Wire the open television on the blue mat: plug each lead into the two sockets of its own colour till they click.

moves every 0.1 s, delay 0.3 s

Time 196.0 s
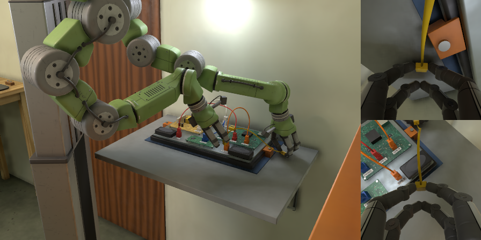C522 R535627515548587514529499404013t518487646i518515646m482506645r482496646e446582457 L601648539531594514457500590018t518518646i518484646m482492647r482505647e509570547

Lt500462475i500549461m500549455r500451453
Lt500459470i500552453m500551446r500449444
Lm500551446
R500498500 L499493500m500551447r500450445
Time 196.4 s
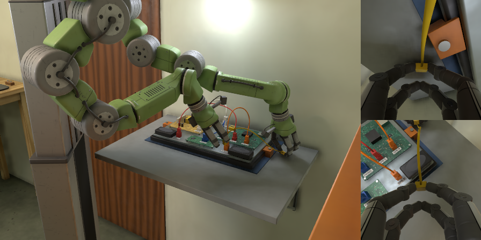C522 R535627515548587514529499404013t518487646i518515646m482506645r482496646e446582457 L601648539531594514457500590013t518515645i518486645m482494646r482503646e509570547

R500495499 L498482500t500462472
R501491497500499501500 L497468500500497501500
R502487496500498502500 L496457500499492502500
R503484495500498502500 L496452500498486504500
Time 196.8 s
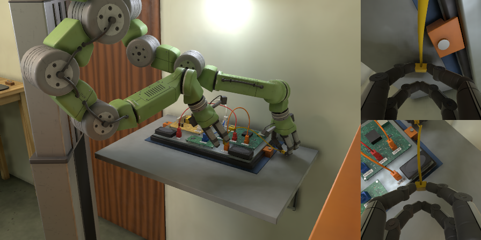C522 R535626515548587514529499404013t518487646i518515646m482506645r482496646e446582457 L601646539531594514457500590011t518513644i518486645m482494645r482503645e509569547

R503482494499497503500 L494454500497480506500
R504482494499497503500 L493460500495477507500
R504483494499497503500 L492468500494476507500
R504484494498497503500 L492473501494476507500
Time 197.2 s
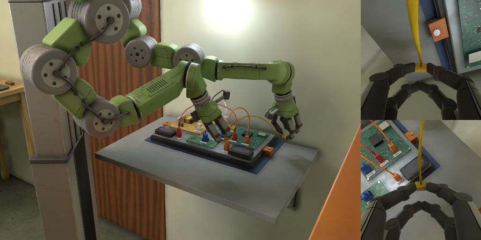C522 R536621513545588515532500405013t518487646i518515646m482506645r482496646e447581458 L600628539525595516444501583011t518513644i518486645m482494645r482503645e509563547

R503484495498497503500 L491477501494476506500
R503483496499497503500t501522489i499469484 L490478500493477505500
R503482495499498502500 L489478499492477504500
R503483495499498502500 L489479499493478503500
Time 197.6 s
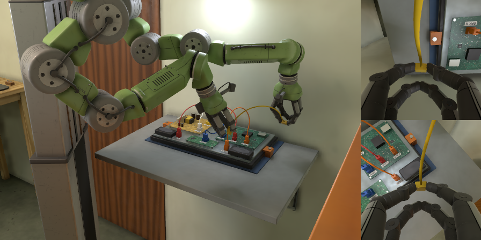C522 R538614510540590516536500407013t518487646i518515646m482506645r482496646e450578460 L597616539510598514419500558011t518513644i518486645m482494645r482503645e514551547

R503485495499498502500 L490478500494481502500
R503487495499498502500 L491480499495485502500
R502489496 L493482499496489502500
R501492498499499501500 L495487500497493501500
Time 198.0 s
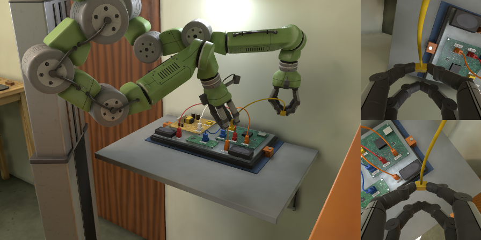C522 R540607508536592516540500408013t519487646i518515646m482506645r482496646e453575462 L593607538502600506404500528011t518513644i518486645m482494645r482503645e515543549

hold
R499498500500500500500 L498498500
hold
hold
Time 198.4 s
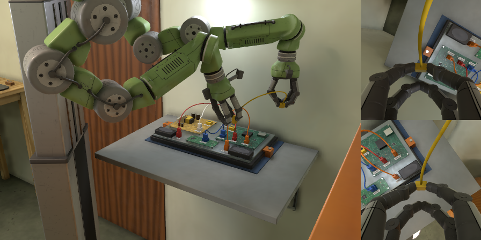C522 R541603507534593515542500409013t519487646i518515646m482506645r482496646e455573464 L590600538500600500401500514011t518513644i518486645m482494645r482503645e514540550

hold
B499498503
B496494513
B493488527
B489483541
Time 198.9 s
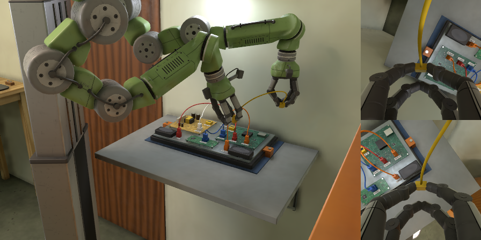C522 R541603507534593516542500409013t519487646i518515646m482506645r482496646e455572464 L590600537500600500401500514011t518513644i518486645m482494645r482503645e514540550

B486477553
R497499497 B483473562
B482470569
B481468574
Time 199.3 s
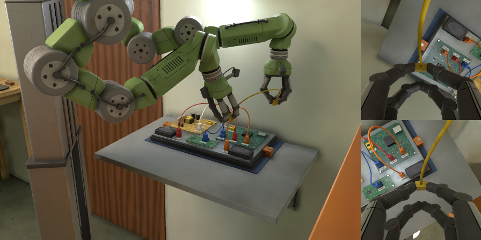C522 R538603512532593518550500413013t519487646i518515646m482506645r482496646e456572461 L584600547500600500400500505011t518513644i518486645m482494645r482503645e508540552

B481467575
B482469572
B483471568
B485474560
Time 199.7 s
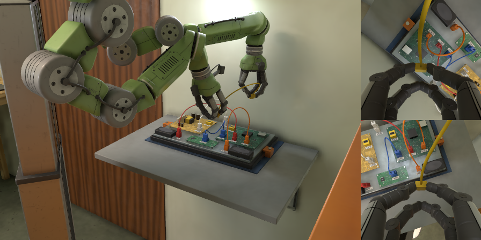C522 R528603519528593525567500426013t519487646i518515646m482506645r482496646e459572454 L566600564500600500401500484011t518513644i518486645m482494645r482503645e492540553

B487478550
B490484537
Lt500462473i500552452 B493490524
B497496510
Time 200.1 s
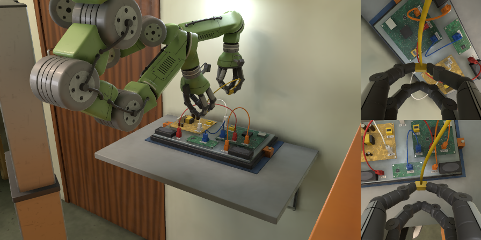C522 R518603525522593530580500440013t519487646i518515646m482506645r482496646e463572447 L547600576500600500406500465011t518513644i518486645m482494645r482503645e475540551

hold
hold
Rt499522489i501469484
Ri501469484
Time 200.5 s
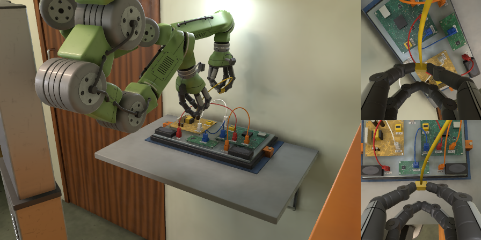C522 R515603526521593531583500445013t519487646i518515646m482506645r482496646e466572445 L541600579500600500409500460011t518513644i518486645m482494645r482503645e469540550

Ri501469485
Ri501469485
Ri501469484
L499500500
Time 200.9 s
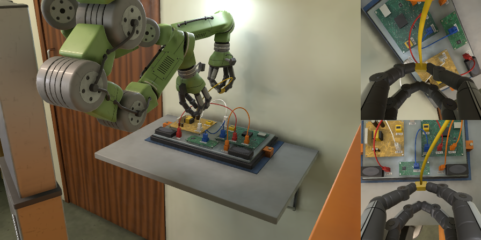C522 R515603527521593531583500445013t518487646i518515646m482506645r482496646e465572445 L541600580500600500408500460011t518513644i518486645m482494645r482503645e469540550

hold
L499499500500499500500
R503499501 L497499501499494499500
R506498501e505503507 L495499502497488498500
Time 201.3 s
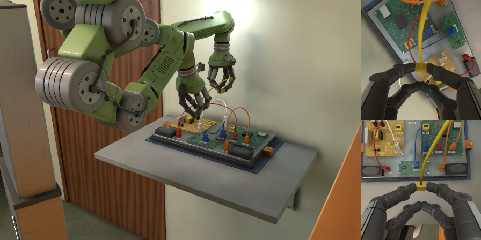C522 R515603527521593531583500445013t518487646i518516646m482506645r482496646e465572445 L541600579500600500408500460011t518513644i518486645m482494645r482503645e469540550

R509498502e507505510 L493500504496481498500
R511498504e508505511 L492500505496477497500
R513498505 L492501506495475496500
R514498505 L492501506495474496500
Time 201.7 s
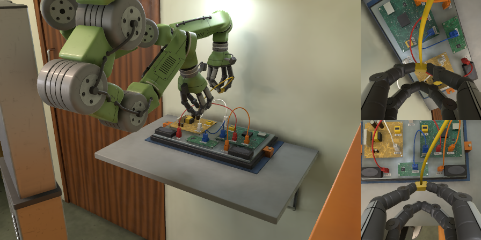C522 R517603527521593531583500445013t518487646i518516646m482506645r482496646e466573446 L540600580502600497414500448011t518513644i518486645m482494645r482503645e468541550

R515498505 L493500507496474495500
R516497506 L494501506497474495500
R517497506 L494502505498474495500
R518497506 L495502505498474494500
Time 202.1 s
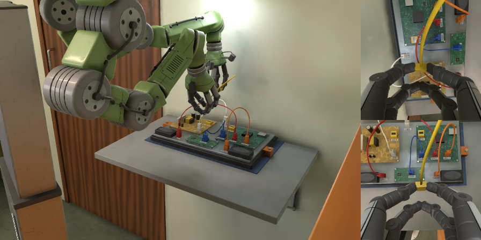C522 R523602530520593531583500445013t518487646i518516646m482506645r482496646e469574451 L537600583509599493440500420011t518513644i518486645m482494645r482503645e463543552

R519497507 L495502505498475494500
R519497509 L496502505499475494500
R520497510 L497504505500474494500
R520497510t500523487i501466481m500468479r500533477 L497505506500474494500
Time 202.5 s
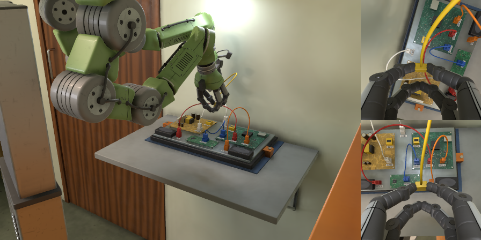C522 R531601532520593531583500445013t518487646i518516646m482506645r482496646e474573456 L536602585520598495475500403011t518513644i518486645m482494645r482503645e456546551

R520497511t500528484i501460476m500463474r500538471 L497505505501475494500
R520496512t501531480i501455469m500459467r500543464 L498505505502474494500
R519496513t501535477i501451463m500455461r500546458 L499507505502474494500
R519496514t500538472i500448456m500452454r500549450 L500508506503475494500
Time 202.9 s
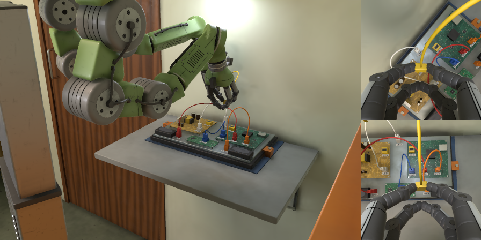C522 R540600537520593531583500445012t518487646i518516646m482506645r482496646e480571462 L535603589529596504513500401011t518513644i518486645m482494645r482503645e450549548

R519497515t500540469i500445450m500450448r500551444 L501509506503475495500
R519498515 L501510506503474495500
R518498516t500539470 L501512506503474496500
R516499516i500444449 L502513506503475497500
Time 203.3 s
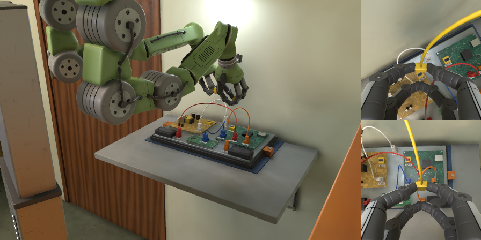C522 R549599543520593531583500445011t518488645i518516646m482505645r482497646e487568469 L535607592533593519549500413011t518513644i518486645m482494645r482503645e446552544

R515500516 L502510506502480499500
R514501516 L501509504501486500500
R513502516 L500515502500493500500
R511504515 L498523499
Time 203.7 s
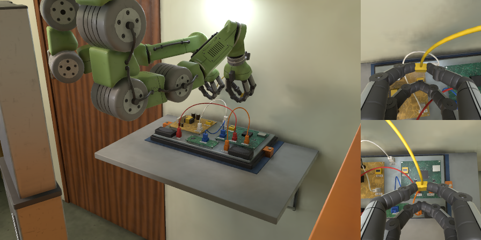C522 R557599551520593531583500445011t518489644i518516646m482505645r482497646e494564476 L536612595528590534578500437011t518513644i518486645m482494645r482503645e447555542

R510505514 L495526495
R508506513 L492525489501500500500
R507506511 L488521482
R507507510 L485517478t500462472i500552454
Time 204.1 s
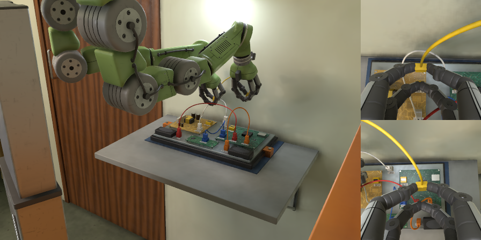C522 R563601558520593531583500445011t518489644i518516646m482505645r482497646e499561482 L536620596524590536583500445011t518513644i518486645m482494645r482503645e450557543

R506506509 L484513477
R505506508 L485511477
R504506507t500537474i500446453m500452452r500550448 L488507482
R503505506t500532479i501450461m500456461r500546457 L492504488
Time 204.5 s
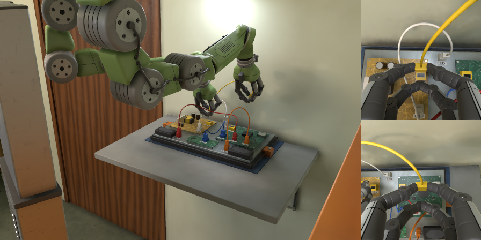C522 R567604563520593531583500445011t518489644i518516646m482505645r482497646e503559486 L531629589524590537583500445011t518513644i518486645m482494645r482503645e445561539

R501503503t500527484i501455470m500461470r500541466 L496501494
Rt500522489i501462478m500467478r500535475
Rt500518491i501467482m500472482r500530480
Rt501519491i501467482
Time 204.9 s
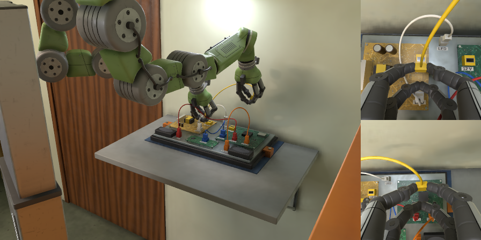C522 R569607566520593531583500445012t518488645i518516646m482505645r482497646e505558489 L527632582524590537583500445011t519513644i518486645m482494645r482503645e439563535

hold
hold
Re501494500 L502502504503499497500
L506504509506499495500
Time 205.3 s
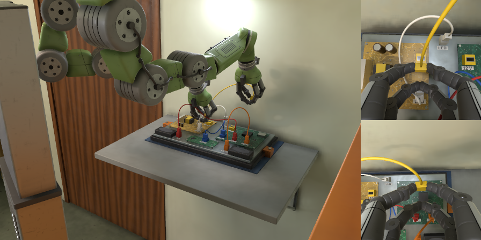C522 R569607567521593531583500445013t518487646i518516646m482506645r482497646e505558489 L527632582524590537583500445011t519513644i518486645m482494645r482503645e439563535

L506506509506499496500
L505506507505499497500
L503506504504499497500
L501507502
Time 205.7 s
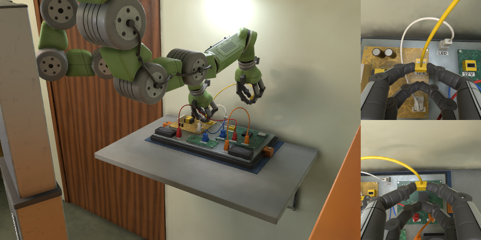C522 R569607566521593531583500445013t519487646i518515646m482506645r482497646e505557489 L529633585527587542584500446011t519513644i518486645m482494645r482503645e439564535

L500507500
R499499499 L499505499
Rt499521490i501468483 L501503498
L503501497
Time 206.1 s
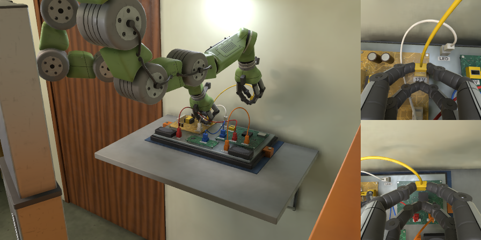C522 R569607566521593531583500445013t519487646i518515646m482506645r482497646e505557489 L530636587529584545585500447011t519513644i518486645m482494645r482503645e440566535

Ri501468482 L500501499
L497501500
L494501502
L493501502
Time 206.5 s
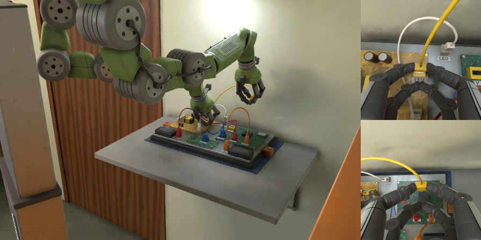C522 R569607567521593531583500445013t518487646i518516646m482506645r482497646e505557489 L531637587529584546585500447011t519513644i518486645m482494645r482503645e441567535

L496502500498500502500
L498502497495500504500
L498503496490500506500
L497503497487500508500
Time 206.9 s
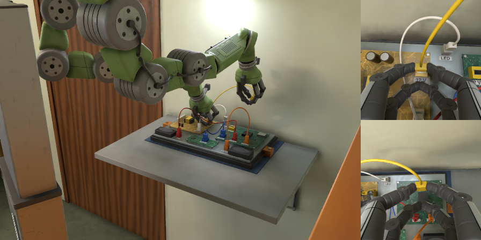C522 R569607566521593531583500445013t518487646i518515646m482506645r482497646e505557489 L530637587530584545584499446011t519513644i518486645m482494645r482503645e439567535

L497504497486500509500
L496506497487500509500
L497505498
L496507498497500502500
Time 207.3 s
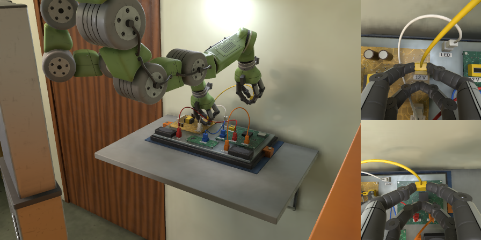C522 R569607567521593531583500445013t518487646i518515646m482506645r482497646e505557489 L530638586522592533584499446011t519513644i518486645m482494645r482503645e444564538

L495508498
L495508499
L495509499
L495510499
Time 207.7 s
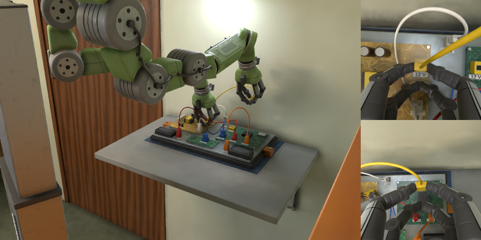C522 R569607566521593531583500445013t518487646i518515646m482506645r482497646e505557489 L529639586517595525584499446011t519513644i518486645m482494645r482503645e449561541

hold
hold
hold
hold
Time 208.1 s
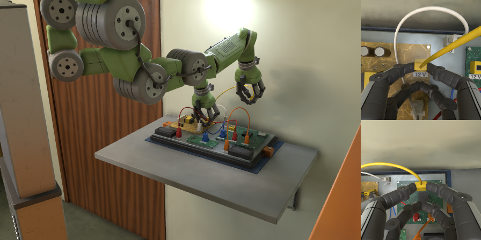C522 R569607566521593531583500445013t518487646i518515646m482506645r482497646e505557489 L529639586517595525584499446011t519513644i518486645m482494645r482503645e449562541

L497505499t499465477i500549460m500547455r500453454
L499500500t500481490i500531482m500527480r500474480e504502502
Re501500501 L500499500t500503501i500502499m500494499r500508499e503505502
R499499500 L499497499t500512503i500489502m500481502r500522502
R498499502 L498491497500500501500t500513503i500488502
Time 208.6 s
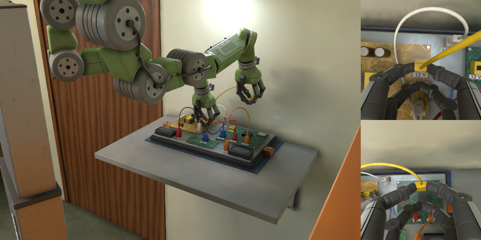C522 R569607566521593531583500445013t518487646i518515646m482506645r482497646e505557489 L529639586517595525584499446011t519513644i518486645m482494645r482503645e449561542

R497501506501500499500 L497483496t500511502i500487502r500516502
R497503509502500499500 L495473494501500501500t500503500i500495500m500494500
R497505512502500499500 L492464492t500499500i500499500
R495508513502500498500 L489457494i500502500
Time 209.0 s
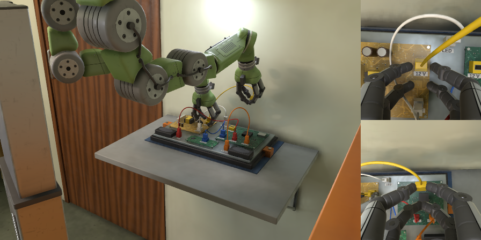C522 R569607568521593531583500445013t518487646i518515646m482506645r482497646e505557490 L529636586516596525584500446033t519525647i518476647m482479647r482521647e449562541

R494511513502500498500 L486455496
R491514513502500499500 L482457501
R489518512502500499500 L478462505
R486523509502500499500 L472470509
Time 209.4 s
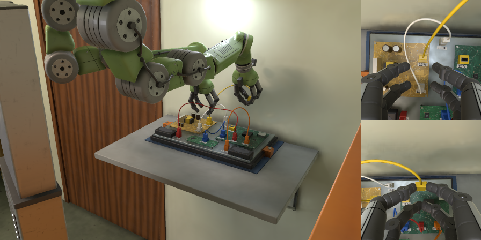C522 R568610573523591534583500445013t518487646i518515646m482506645r482497646e505557492 L526620583515595526584501446036t519526647i518474647m482475646r482525647e445557539

R484526505502500499500 L468477512
R481525498 L465484514
R480521492 L465489514
R480518485 L467493512
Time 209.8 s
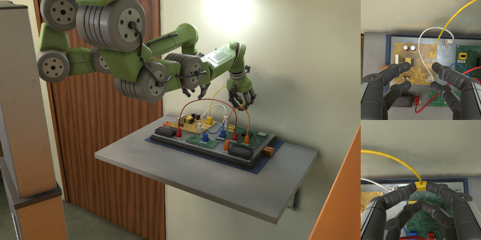C522 R563619578523590536583500445013t518487646i518515646m482506645r482497646e502561494 L516606586516595526584501446035t519525647i518475647m482475646r482525647e438560538

R480515480 L471495511
R483512479 L477498509
R486508481t501523488i500465480m500468479r500533477 L483499507
R491505486500500500500 L488500505
